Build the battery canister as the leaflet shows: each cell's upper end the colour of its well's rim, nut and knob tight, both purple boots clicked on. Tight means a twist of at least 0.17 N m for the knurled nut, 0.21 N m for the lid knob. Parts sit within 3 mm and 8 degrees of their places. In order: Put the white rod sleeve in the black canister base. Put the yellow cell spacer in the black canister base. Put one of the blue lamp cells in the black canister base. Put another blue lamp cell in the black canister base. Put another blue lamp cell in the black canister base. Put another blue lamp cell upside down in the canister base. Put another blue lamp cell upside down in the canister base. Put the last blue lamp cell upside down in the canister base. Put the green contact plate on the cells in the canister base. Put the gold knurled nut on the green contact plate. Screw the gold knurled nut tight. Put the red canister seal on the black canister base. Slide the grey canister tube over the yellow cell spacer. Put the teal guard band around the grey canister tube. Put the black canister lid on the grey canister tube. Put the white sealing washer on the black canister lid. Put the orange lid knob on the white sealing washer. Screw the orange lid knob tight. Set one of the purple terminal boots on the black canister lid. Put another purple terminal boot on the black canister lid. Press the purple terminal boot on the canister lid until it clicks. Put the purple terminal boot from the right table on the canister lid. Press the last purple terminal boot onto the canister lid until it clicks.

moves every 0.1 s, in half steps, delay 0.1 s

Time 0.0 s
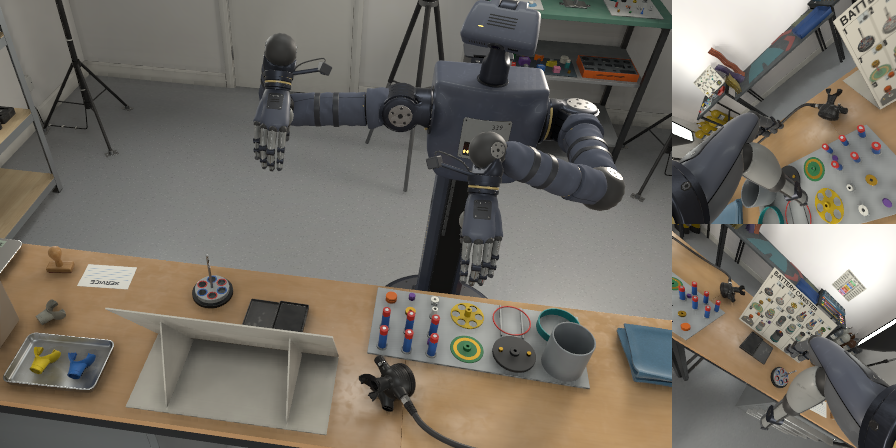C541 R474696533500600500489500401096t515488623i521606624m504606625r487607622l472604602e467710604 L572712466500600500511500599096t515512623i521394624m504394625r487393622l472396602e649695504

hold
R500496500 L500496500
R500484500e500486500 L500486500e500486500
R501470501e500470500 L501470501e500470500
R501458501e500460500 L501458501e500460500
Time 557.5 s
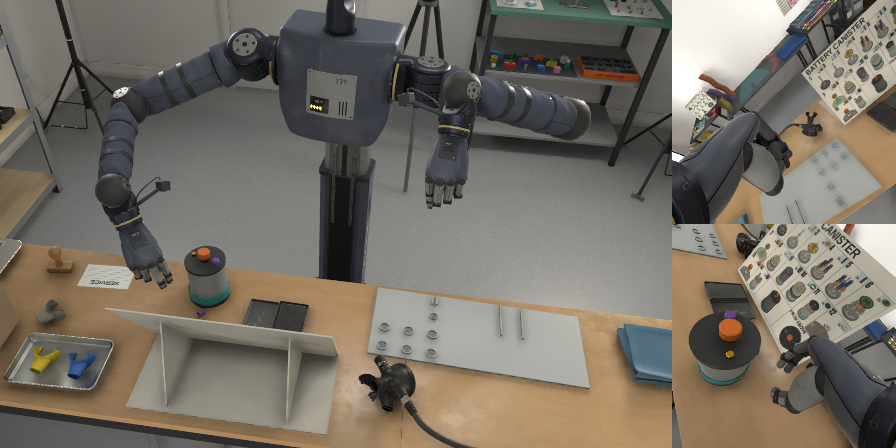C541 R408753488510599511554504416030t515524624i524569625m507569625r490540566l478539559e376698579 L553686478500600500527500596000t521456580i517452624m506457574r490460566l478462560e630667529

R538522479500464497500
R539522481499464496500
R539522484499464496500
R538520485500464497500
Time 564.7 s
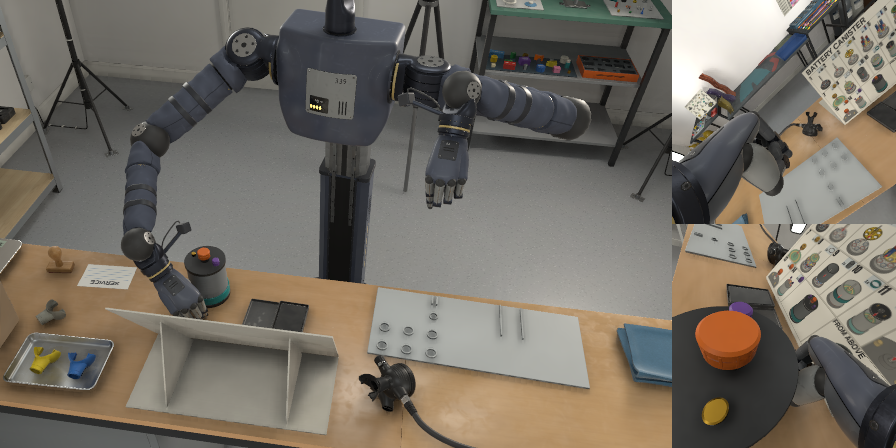C541 R428775480519597518568500427004t516532625i516559626m506544573r490540565l479539559e390711564 L553686478500600500527500596000t521456580i517452624m506457574r490460566l478462560e630667529

Rm500500497r500500497
Rm500500497r500500497l501501498
hold
R497502500m500500497r500501498l500501498e496508501 Le496510496
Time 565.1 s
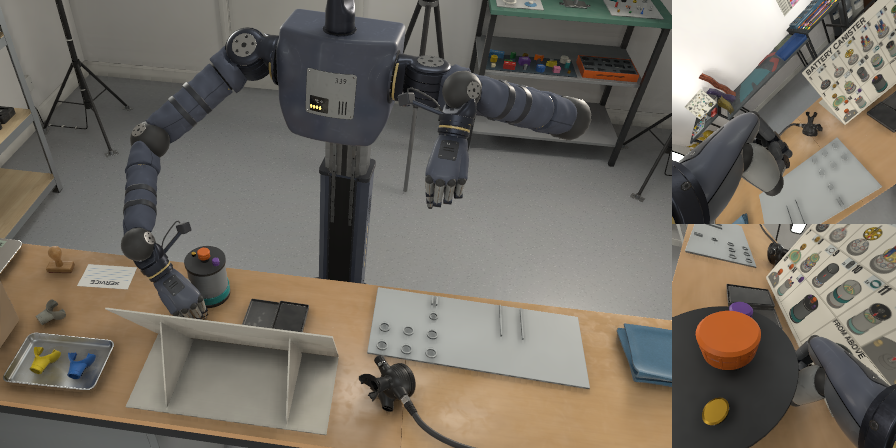C541 R428775480519597518568500427004t515532625i516559626m506544569r490540561l479540556e390711564 L553686478500600500527500596000t521456580i517452624m506457574r490460566l478462560e630667529

R486496496500502500500
R471492494500504500500
R453492496500508500500t500507498i501493498r499501499l500500499
R442498504500512500500t501507498i501494498
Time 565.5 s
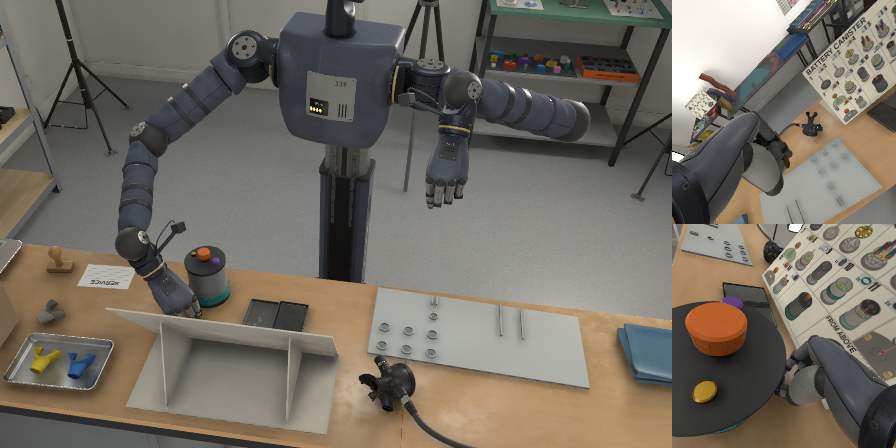C541 R423774480519597517566500425003t515533625i516559626m506544567r490541560l479540554e389712564 L553686477500600500527500596000t521456580i517452624m506457574r490460566l478462560e629668528

R436500512500516500500r500501500l500500501
R437500519500520500500m500500501r500500501l500500501
R439500525500524500500
R442500528500526500500
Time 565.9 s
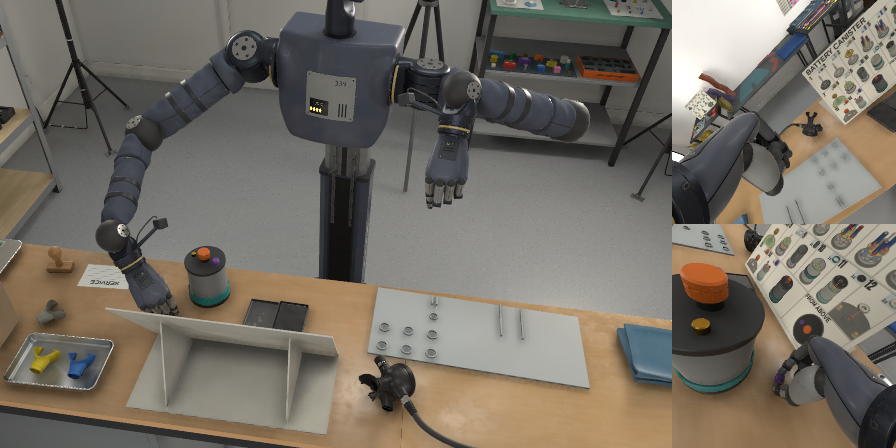C541 R409774483521597514555500417004t515533625i516559626m507544567r490541560l478540555e385710570 L553686478500600500527500596000t521456580i517452624m506457574r490460566l478462560e629668528

R443502532500528500500
R444500534500528500500e473480554
R446500535500528500500e475478550
R449502533500526500500
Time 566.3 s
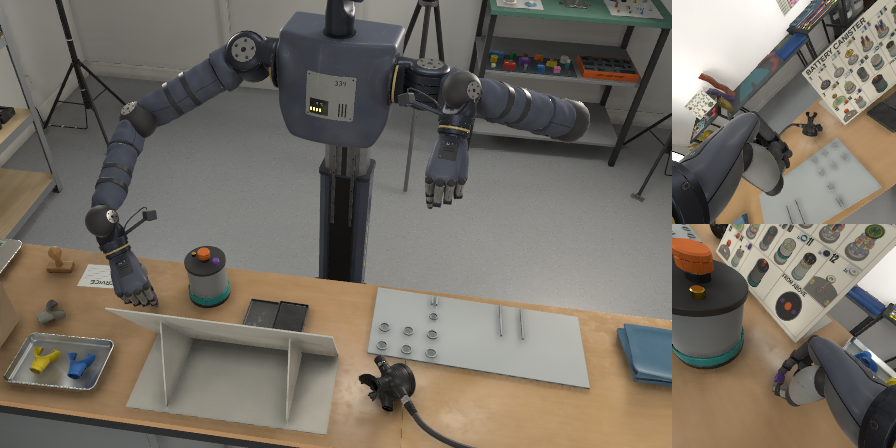C541 R397774490524597510536500407004t515533625i516559626m507544568r490541560l478540555e379707581 L553686478500600500527500596000t521456580i517452624m506457574r490460566l478462560e629668528

R463506522500518500500
R479508513500510500500t501505499i500495499
R491508505t500502500i500498500
R497504503500502500500t500499500i500501500
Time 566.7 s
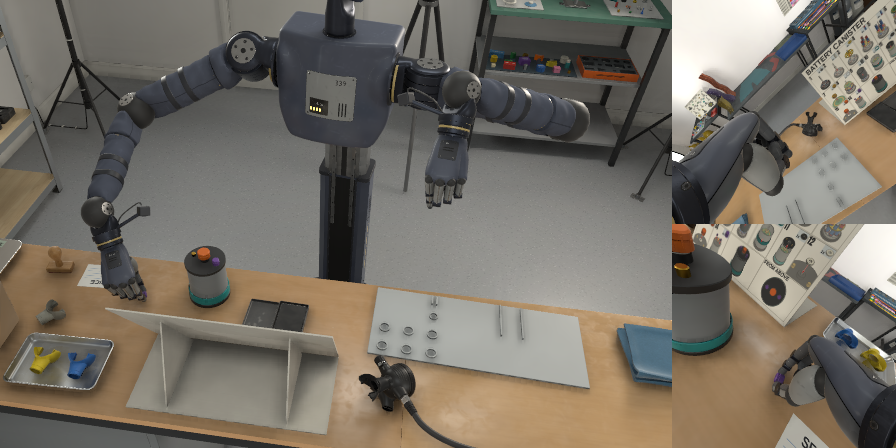C541 R390775494525597506525500403004t516533625i516560626m507544568r490541560l478540555e376705588 L553686478500600500527500596000t521456580i517452624m506457574r490460566l478462560e629668528

Rt499497500i500502500
Rt499496500i500503500
R500504500t499495500i499504500
Rt499492500i499507499m500500502r500500502l500500502
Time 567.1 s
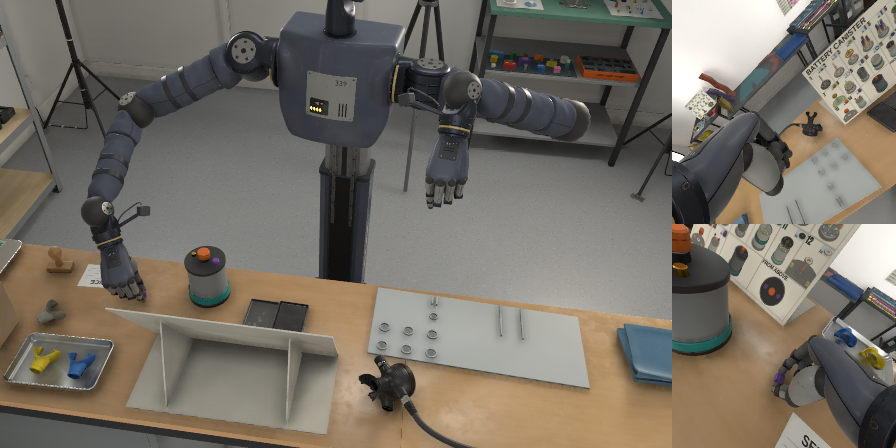C541 R390775494525597506524500403006t516531625i516562626m507544568r490541560l478540555e376705589 L553686478500600500527500596000t521456580i517452624m506457574r490460566l478462560e629668528

Ri499507499m500499504r500499503l501499503
Rt499493499i500506499m500500505r500499504l501498503
Ri500501500m500499503r500499503l501499503
Rt499496500i500498500m500500502r500500502l500500502
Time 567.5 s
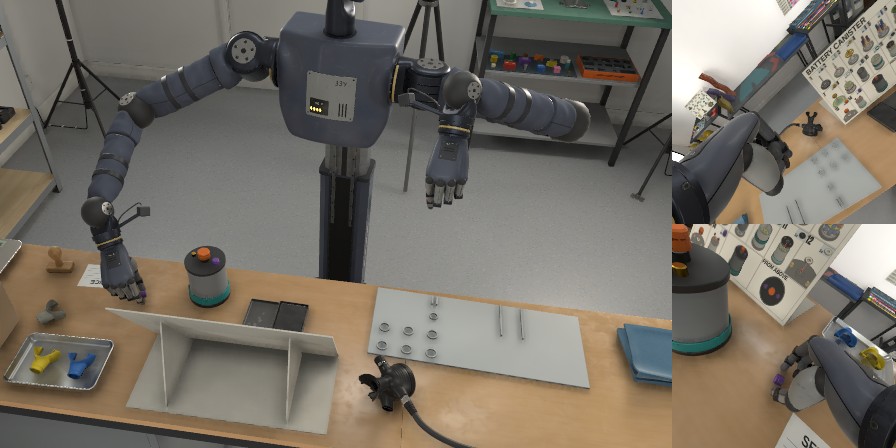C541 R390776494525597506524500403015t515526624i515569625m507543572r490540564l479539558e376705589 L553686478500600500527500596000t521456580i517452624m506457574r490460566l478462560e629668528

Rt499499500i500501500r500500502
Rt500506499i500496499m500501500r500500499l500500499
Rt500507499m500500497r500500497l501500497
hold
Rm500500497r500500497l501500497
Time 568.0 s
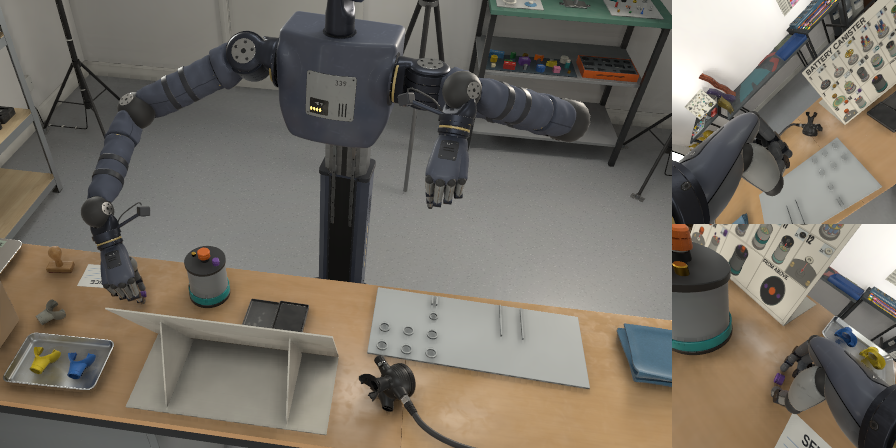C541 R390776494525597506524500403012t515527623i515566625m507544572r490540564l479539558e376705589 L553686478500600500527500596000t521456580i517452624m506457574r490460566l478462560e629668528

Rt500503500i500499500m500500497r500500497
Rm500500497l500501498
Ri500499500m500500497r500501498
Rt500502500i500498500m500501498l500501499
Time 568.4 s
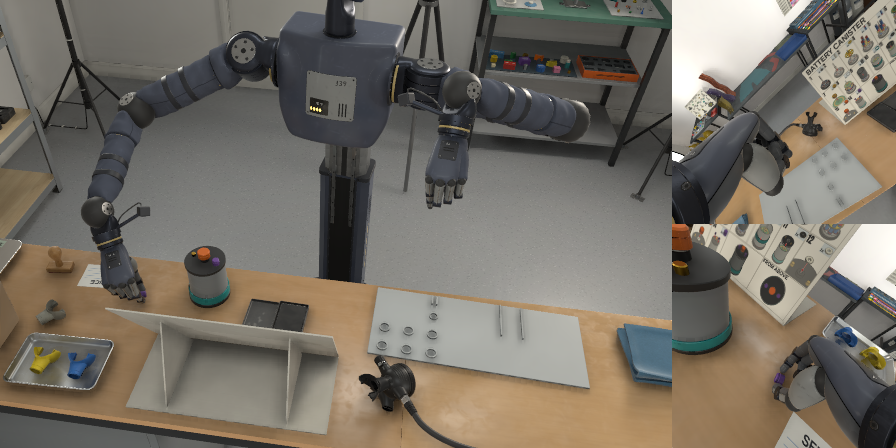C541 R390776494525597506524500403008t515531623i515565624m507543568r490540561l479539555e376705589 L553686478500600500527500596000t521456580i517452624m506457574r490460566l478462560e629668528

Rl500501499
Rt500495501i500503501m500498505r500498504l501498503
Rt499494501
Rt499493502
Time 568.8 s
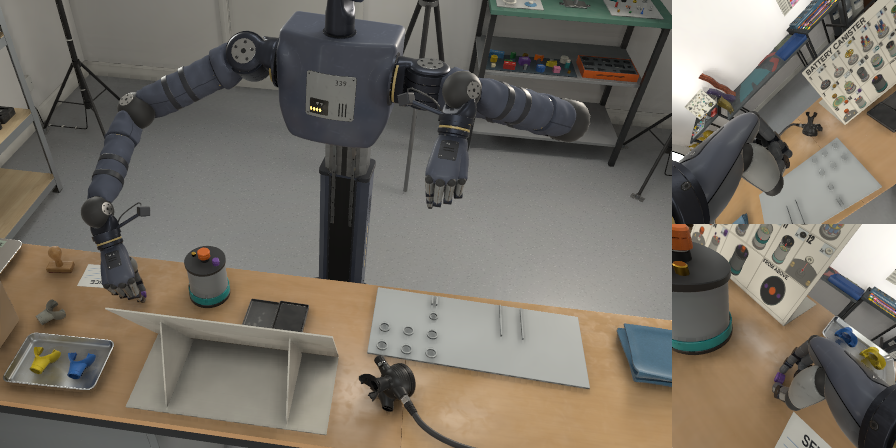C541 R390776494525597506524500403007t516531623i515564625m507543567r490540560l479540554e376705589 L553686478500600500527500596000t521456580i517452624m506457574r490460566l478462560e629668528

R501500501498498510500t499494501i499503500m499500502r500500502l500500502
R503500503495496521500t499495501i499502500
R505500503491496529500t499495500m500501501
R505500503490496533500i500499500m500501501r500501501l500500501
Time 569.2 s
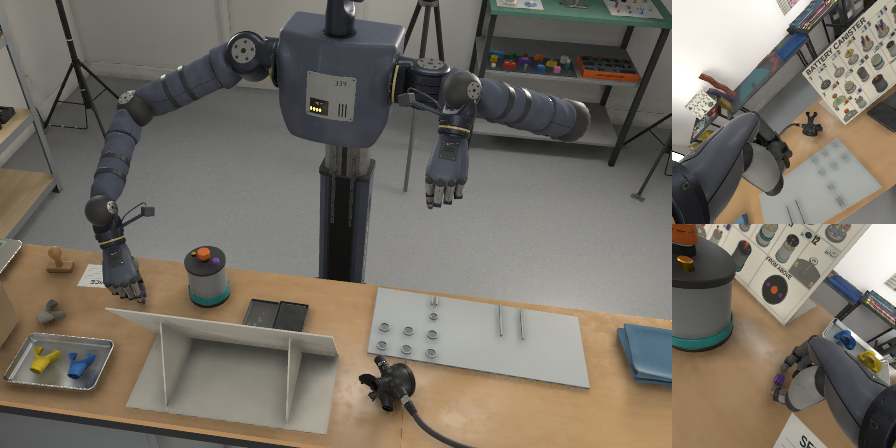C541 R390776494517598505526500403013t515526624i515568625m506542572r491539564l479538558e376704590 L553686478500600500527500596000t521456580i517452624m506457574r490460566l478462560e629668528

R505500503490496533500i500499500m500501501
R508500503490498533500t500502500m500501501l500501501
R508500503489500536500t500504500i500498500
R507502502489500536500t501508499i501495499m500501498r499501498l500501498
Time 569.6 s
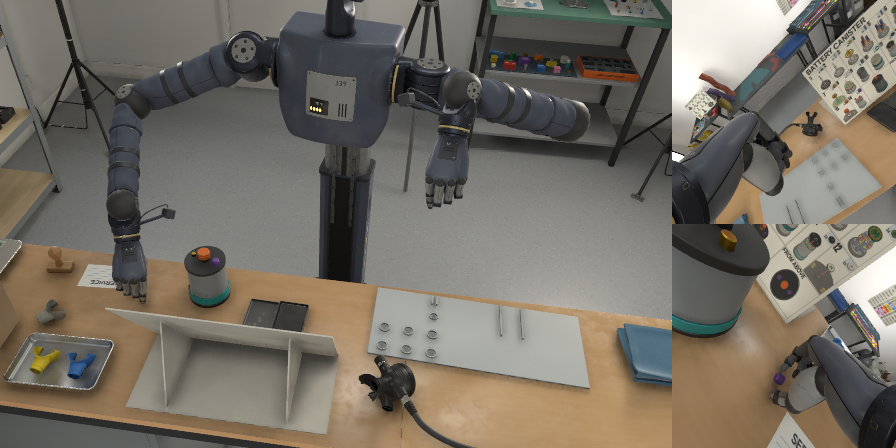C541 R390775494492600498528500404017t515523624i515568625m506543573r491540565l479539559e374701592 L553686478500600500527500596000t521456580i517452624m506457574r490460566l478462560e629668528

R506502500490500533500i501494499m500500497r500500497
R506502500490498533500t501505499m500500497l501500497
R506502500489498536500t500502500i500499500m500500497r500500497l500500498
R506502500489500536500t500496501i499505501m500500502r500500502l500500502
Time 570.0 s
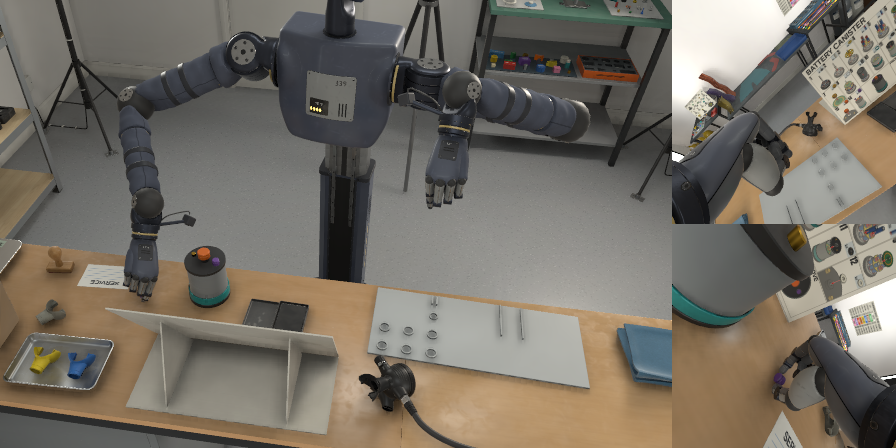C541 R391776495466593490528500404007t515530624i516562624m507543570r490540563l479540557e375704594 L553686478500600500527500596000t521456580i517452624m506457574r490460566l478462560e629668528

R506502500488500535500m500500502r500500502l500499502
R505504503488500535500l500499503e514526498
R505506503489500536500m500500502r500500502l500500502
R506506500489500536500
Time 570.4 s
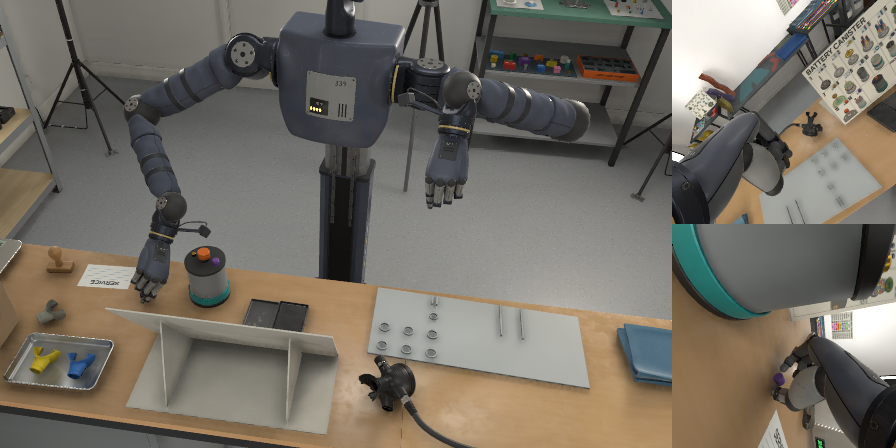C541 R391776495442580483528500404013t515527624i515567625m507543572r490540564l479539558e378710594 L553686478500600500527500596000t521456580i517452624m506457574r490460566l478462560e629668528

R506504500490500531500m500500502
R503504500492500524500
R501502501496500514500
hold
